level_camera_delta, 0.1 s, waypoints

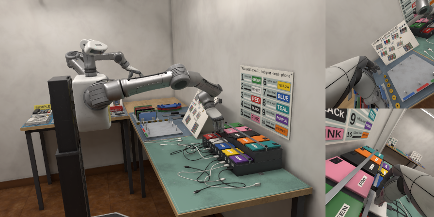R 300 519 1455, 12 99 -9, 19 -11 -97, 0, tips 19 44 123, 19 59 124, 7 49 68, -11 47 61. L -214 300 1991, 0 100 0, -97 0 -24, 104, tips 9 10 133, 25 -112 135, 6 -113 135, -11 -113 131. Base. Camera 633, -1 24 97, 100 5 0

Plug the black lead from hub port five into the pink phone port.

R502502500502500500500t501508496i501492496m500500500r500500500 L502500500500500500500 B500500500
